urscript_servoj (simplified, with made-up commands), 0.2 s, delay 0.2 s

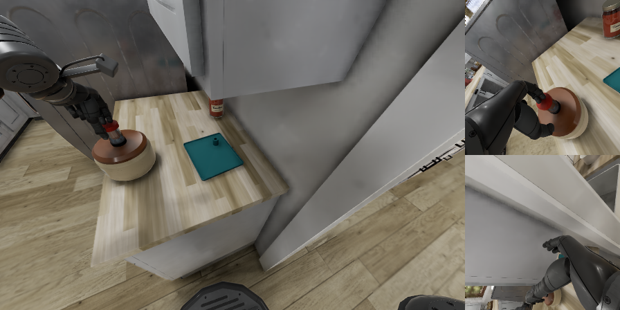R joints 53 128 48 126 -60 76 -15, 249 -192 541, 79 61 -2, 56 -74 -37, 96, tips 15 -12 123, 21 106 124, 4 106 125, -13 107 122, -28 104 102. L joints 114 43 -81 99 66 -89 64, 597 200 195, 3 1 -100, -98 -18 -3, 54, tips 15 -12 125, 23 -83 126, 6 -80 126, -10 -41 66, -21 -39 60. Torso joints 154. Base. Camera 179 -25 460, 66 -22 -72, -26 -96 6
right: servoj([0.9262, 2.2340, 0.8447, 2.1965, -1.0492, 1.3256, -0.2642])
right: rq_move(0)
right: set_thumb([0.015, -0.012, 0.123])
right: set_index([0.021, 0.106, 0.124])
right: set_middle([0.004, 0.106, 0.125])
right: set_ring([-0.013, 0.107, 0.122])
right: set_little([-0.028, 0.104, 0.102])
left: servoj([1.9845, 0.7510, -1.4141, 1.7250, 1.1518, -1.5539, 1.1092])
left: rq_move(111)
left: set_thumb([0.015, -0.012, 0.125])
left: set_index([0.023, -0.083, 0.126])
left: set_middle([0.006, -0.080, 0.126])
left: set_ring([-0.010, -0.041, 0.066])
left: set_little([-0.021, -0.039, 0.060])
set_torso([0.154])
set_base([0.000, 0.000, 0.0000])

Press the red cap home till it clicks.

right: servoj([0.9288, 2.2339, 0.8461, 2.1962, -1.0473, 1.3271, -0.2641])
left: servoj([2.0463, 0.7820, -1.3743, 1.8165, 1.1594, -1.6186, 1.1421])
left: rq_move(86)
left: set_thumb([0.015, -0.008, 0.125])
left: set_index([0.024, -0.086, 0.126])
left: set_middle([0.006, -0.087, 0.126])
left: set_ring([-0.010, -0.040, 0.065])
left: set_little([-0.021, -0.039, 0.059])
set_base([0.000, 0.000, 0.0002])
